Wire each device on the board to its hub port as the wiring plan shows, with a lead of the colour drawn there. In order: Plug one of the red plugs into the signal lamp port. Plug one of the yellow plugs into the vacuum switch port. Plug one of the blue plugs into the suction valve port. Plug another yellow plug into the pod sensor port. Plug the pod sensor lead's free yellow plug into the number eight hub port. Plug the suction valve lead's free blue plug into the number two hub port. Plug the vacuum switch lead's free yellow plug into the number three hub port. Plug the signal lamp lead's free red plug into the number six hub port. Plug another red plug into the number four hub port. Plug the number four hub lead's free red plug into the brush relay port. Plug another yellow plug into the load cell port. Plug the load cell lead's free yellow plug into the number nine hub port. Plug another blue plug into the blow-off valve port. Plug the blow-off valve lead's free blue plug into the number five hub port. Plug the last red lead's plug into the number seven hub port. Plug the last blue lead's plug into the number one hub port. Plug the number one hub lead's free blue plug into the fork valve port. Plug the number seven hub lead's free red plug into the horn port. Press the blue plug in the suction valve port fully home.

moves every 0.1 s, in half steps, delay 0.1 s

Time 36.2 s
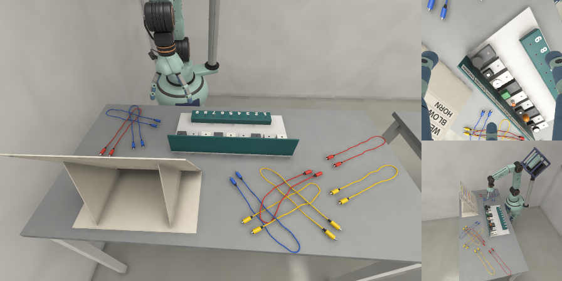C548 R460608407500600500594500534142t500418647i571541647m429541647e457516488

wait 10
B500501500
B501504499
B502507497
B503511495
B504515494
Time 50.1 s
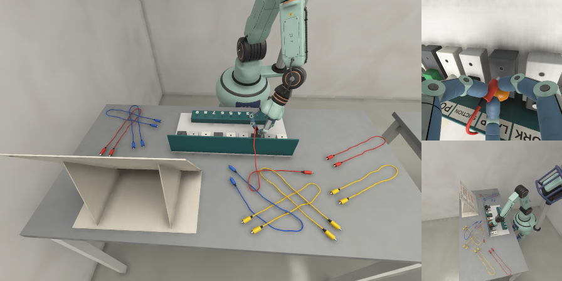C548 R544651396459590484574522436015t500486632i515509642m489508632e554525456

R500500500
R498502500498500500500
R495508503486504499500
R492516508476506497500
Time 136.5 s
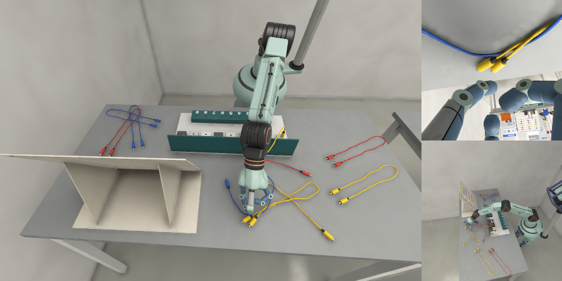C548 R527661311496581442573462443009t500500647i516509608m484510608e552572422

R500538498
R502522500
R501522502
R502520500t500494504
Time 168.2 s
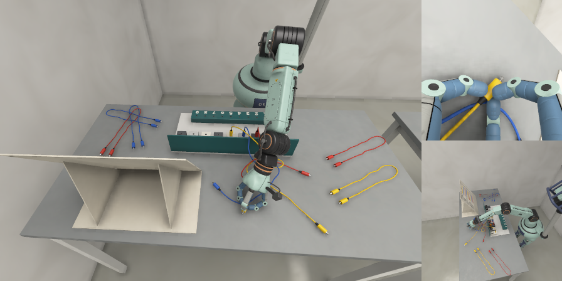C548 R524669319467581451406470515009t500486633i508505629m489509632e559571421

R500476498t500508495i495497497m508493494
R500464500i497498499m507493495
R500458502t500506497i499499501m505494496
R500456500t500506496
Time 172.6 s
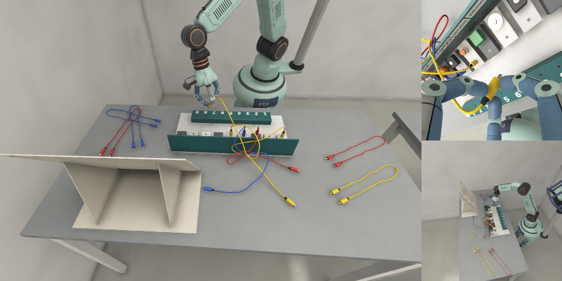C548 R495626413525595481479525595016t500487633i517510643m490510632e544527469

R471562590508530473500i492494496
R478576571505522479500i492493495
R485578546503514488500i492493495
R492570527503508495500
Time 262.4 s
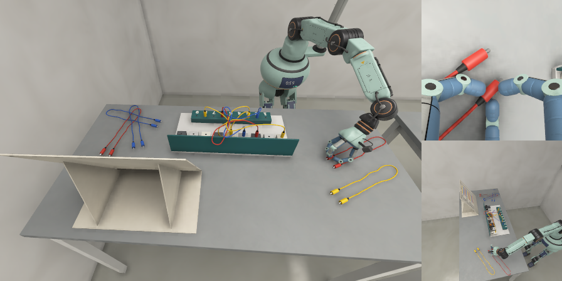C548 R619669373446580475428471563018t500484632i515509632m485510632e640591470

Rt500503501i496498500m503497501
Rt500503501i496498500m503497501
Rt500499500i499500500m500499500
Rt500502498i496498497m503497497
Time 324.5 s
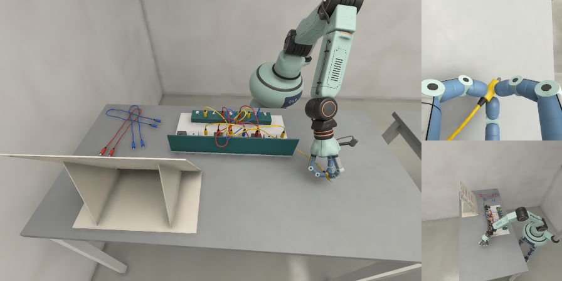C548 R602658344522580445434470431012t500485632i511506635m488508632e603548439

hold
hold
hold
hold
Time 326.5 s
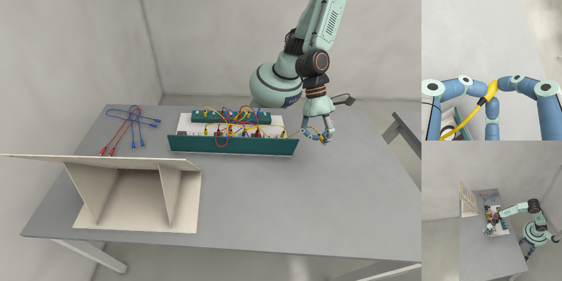C548 R589626363525580445416489446015t500485632i515508640m488508632e601528464

R418462569519538470500
R415470565519538470500
R411476564521540470500
R407480563523542470500
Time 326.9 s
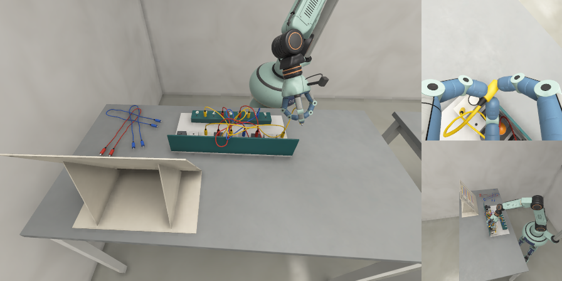C548 R572617378528581448405515472015t500485632i515508640m488508632e597524472

R410486561525540473500
R408492561525542473500
R407496556525542473500
R407498556526542475500
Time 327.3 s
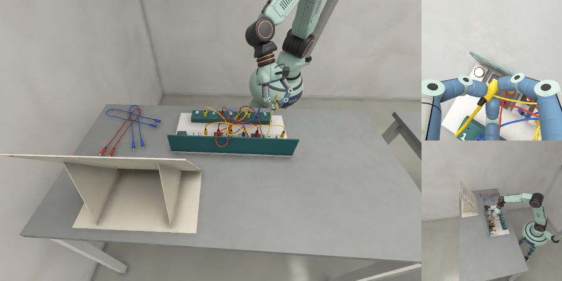C548 R550613393531583454409540511015t500485632i515508640m488508632e587525474

R407504555526542477500
R408508553526544477500
R408512551528544478500
R411514549528542478500
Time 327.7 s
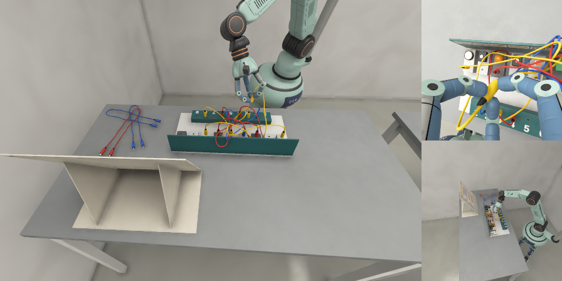C548 R530614405532586460427549547015t500485632i516508641m488508632e575529473

R411518549529544480500
R411522549529546480500
R413526546527544482500
R414532544529544482500
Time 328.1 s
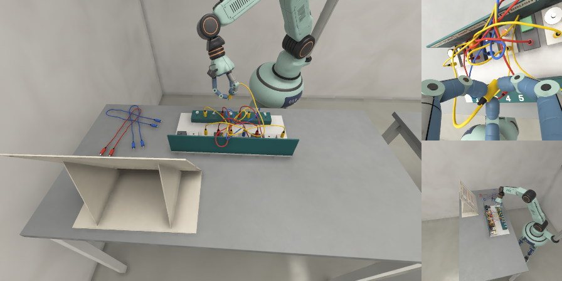C548 R513618414534588467451547574015t500485632i516508641m488508632e564535473

R416538542529544482500
R419544541528544484500
R421554541528542486500
R423564540524538487500
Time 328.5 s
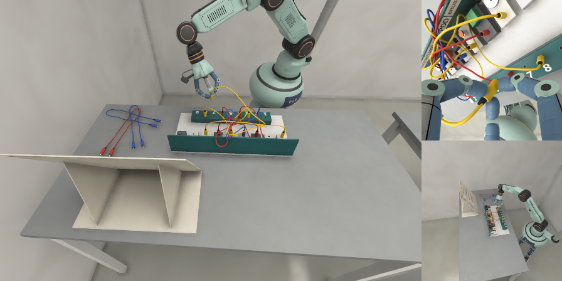C548 R494626423537589474485533593015t500485632i516508641m488508632e548547473

R435574532514524493500
R451580528
R472572516
R486560507
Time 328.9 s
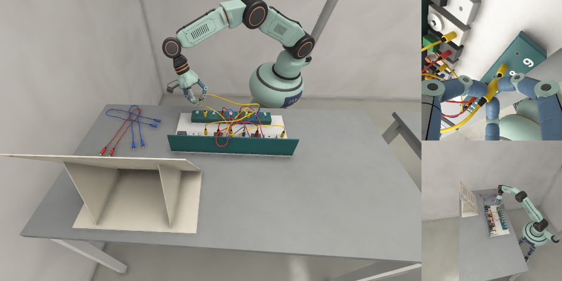C548 R479643432538590478505522598015t500485632i516508641m488508632e533565474

R496532501
hold
R502500500
hold
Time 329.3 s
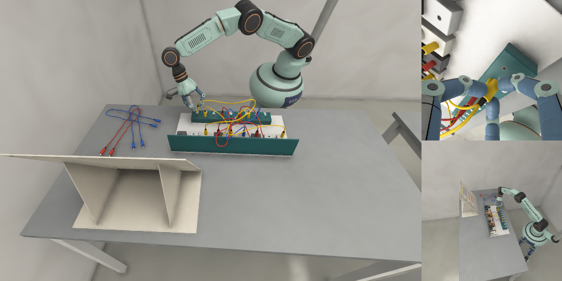C548 R478649432538590478504522597015t500485632i516508641m488508632e532567474

R500502500500500498500
R500516498502500492500
R501528496503502488500
R501526496
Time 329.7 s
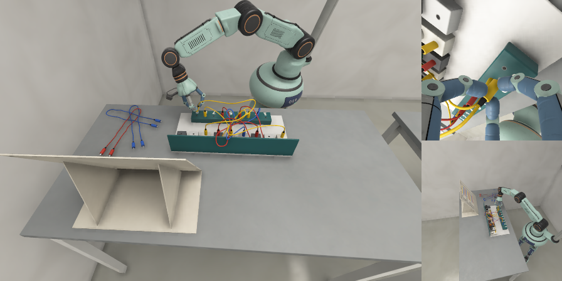C548 R479651432541589479505521598015t500485632i516508641m488508632e530571473

R500516498499500498500
R500512500
R498510501
R493506504503500505500
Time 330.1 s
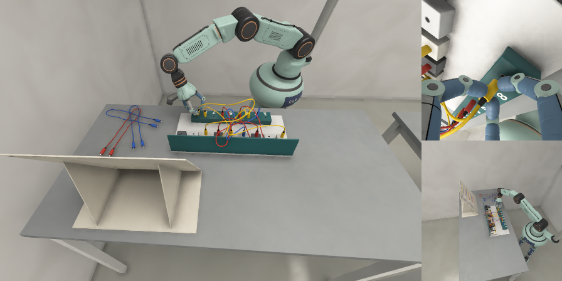C548 R479655431543588478506521598015t500485632i516508641m488508632e529573473

R490502506507500512500
R490500506510500517500i499500501
R491500504512500521500
R493500503513500524500
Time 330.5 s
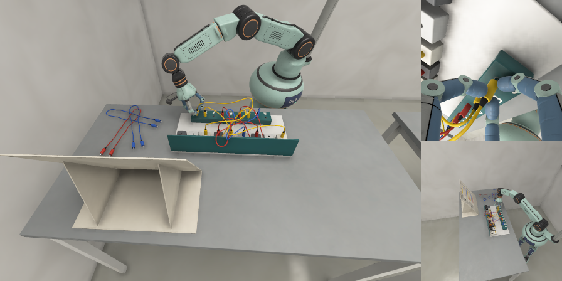C548 R477655432537591482505517598015t500485632i515508641m488508632e531571472

R498498501513500522500
R500500500509500514500
R500500500
hold
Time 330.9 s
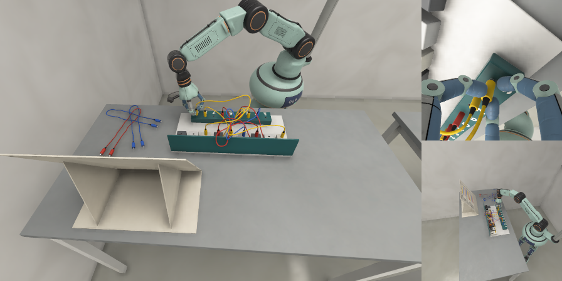C548 R476655433523597490503509600015t500485632i515508641m488508632e536563470

hold
hold
R500502500504500499500
R500504498508500500500
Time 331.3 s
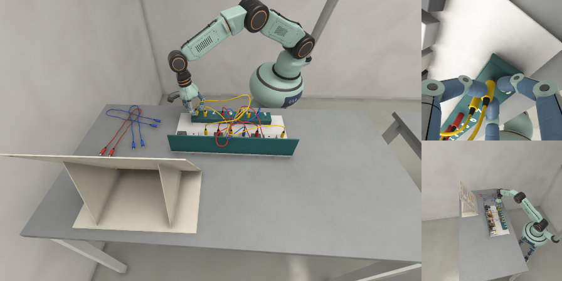C548 R476655433523597491503509600015t500485632i515508641m488508632e536564470

R500508498506500499500
R500510500
R500512500
R500512500
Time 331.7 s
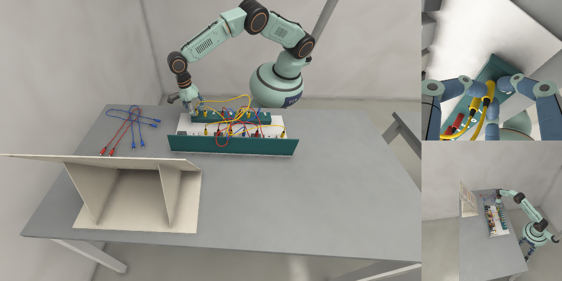C548 R476656433523597494503506600015t500485631i515508641m488508632e536565469

hold
hold
hold
R500502500t500502499m502497498
R500498500500500502500t500500501m501500500
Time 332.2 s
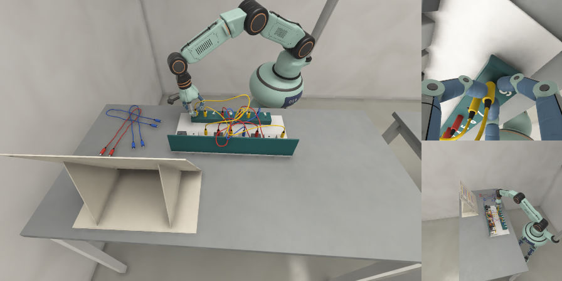C548 R476657433523597494503506600014t500486631i515508641m488508631e536565469

R502490500499500506500t500498500i502501500m498501500
R502482499500500508500t500496500i504502499m496502500
R500474498500502510500t500494500i507504497m494502500
R500476498500502510500i505503495
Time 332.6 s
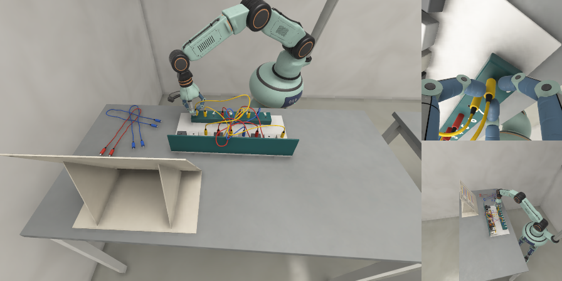C548 R476653433518598493503506600022t500481631i518510640m485510631e539560469

R500484500t500500501i501501494m499500501
R500494500i498499495
Ri497499497
Ri498499498
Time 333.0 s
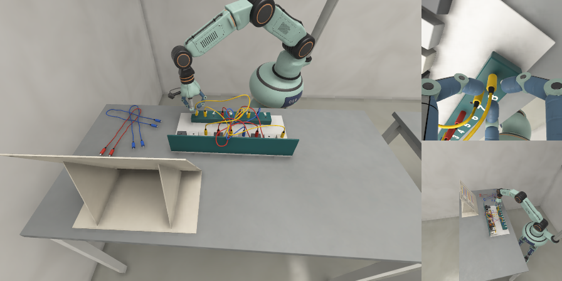C548 R476651433515599493503506600024t500481632i518510634m483510632e541558469

Rt500504500i494497499m504497500
R502500500501500504500
R502498499502500509500t500504500i495497499m504497500
R502498499t500504500i495497499m504498500
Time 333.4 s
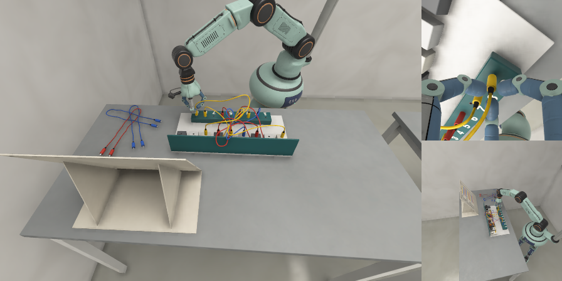C548 R476651433513599494503506600015t500485632i514508633m487508632e541557469

Rt500504500i496497500m504498500
R500504500t500504500i496498500m504498500
R500506498t500504500i496498500m504498500
R505512497t500504500i496498500m504498500
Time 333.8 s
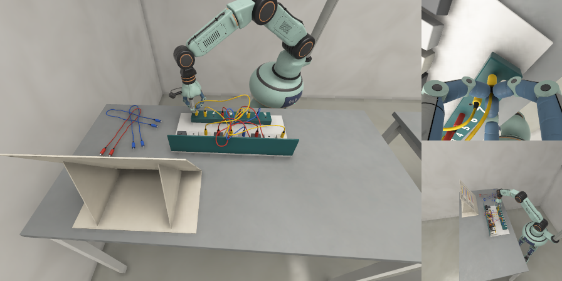C548 R476652432511599494503505600004t500490632i508505633m491505632e542556469

R505516497t500499500i498499500m499500500
R502516499t500503498i495497497m505497497
R502518500t500507495i490494492m510494492
R502516500t500510493i488493490m514492490
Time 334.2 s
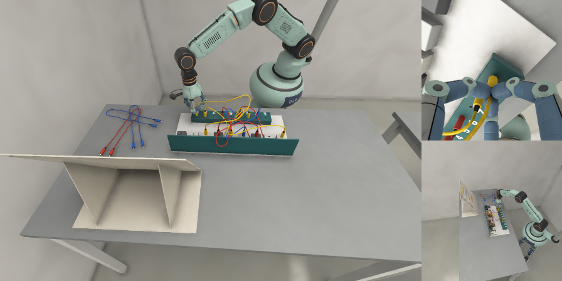C548 R477653432511599494503506600004t500490632i507504632m491505632e542556468

R502516499
Rt500510494
hold
hold
R500504500t500507496i491494493m511494493
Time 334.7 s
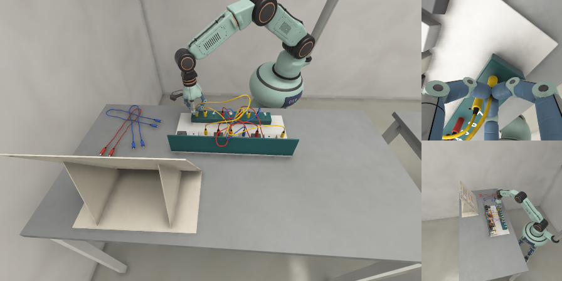C548 R477654432511599494503505600003t500490632i507504632m491505632e542557468

R500496500t500493505i504502503m497502503
R500488502t500477510i522512510m480512510
R500476502t500474510i528516511m473516511
R498458501t500478505
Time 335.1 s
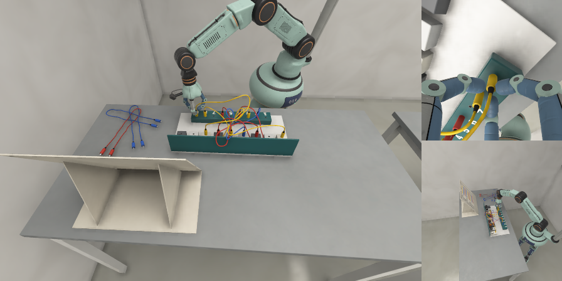C548 R477652432511599494503505600028t500476640i518510639m481511639e542556468

R496442501m488507502
R495432503t500495500
R495430503
R497452503t500498500
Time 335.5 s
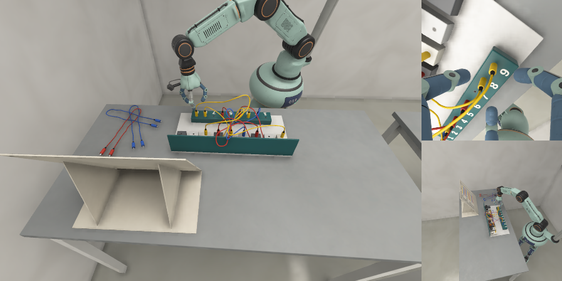C548 R476639433511599494503506600065t500461643i535520643m464521644e544553470

hold
hold
hold
hold
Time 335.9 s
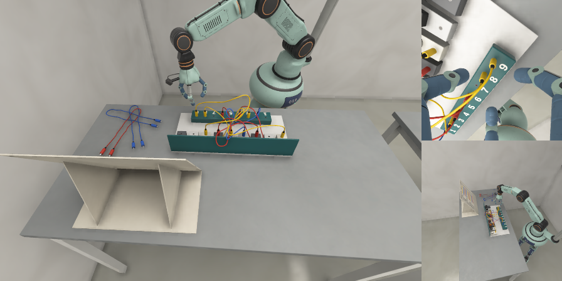C548 R476635433511599494503505600066t500459643i535520643m464521644e545551471

R511480507
R523462516
R545458529
R566462542
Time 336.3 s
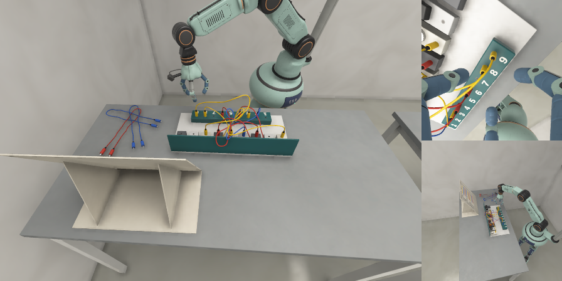C548 R479630435511599494503506600066t500459643i535520643m464521644e548548472

R582468554
R587476559
R583484556
R575488548
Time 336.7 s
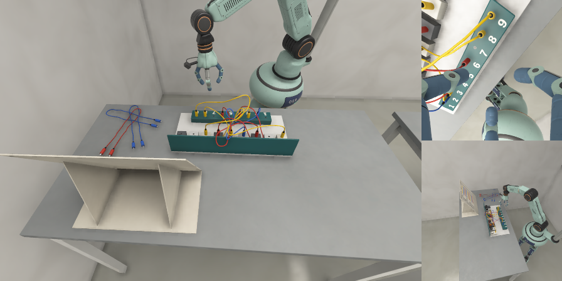C548 R499624448510599494503506600066t500459643i535520643m464521644e567530480

R562492541
R548496532
R525498516
R507500506
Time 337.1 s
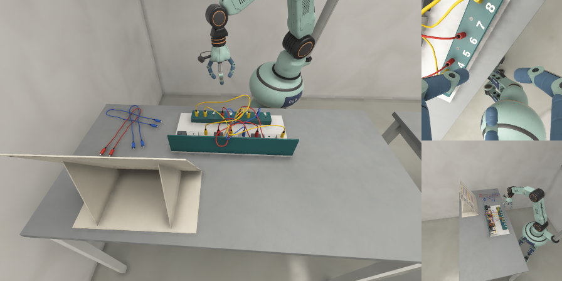C548 R509623455511599494503506600066t500459643i535520643m464521644e576525484

hold
hold
hold
B499499499
B498496498
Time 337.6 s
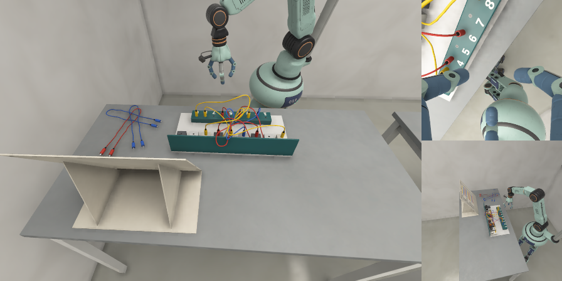C548 R509623455511599494503505600066t500459643i535520643m464521644e576524484

B496493497
B495490495
B493488493
B492485492
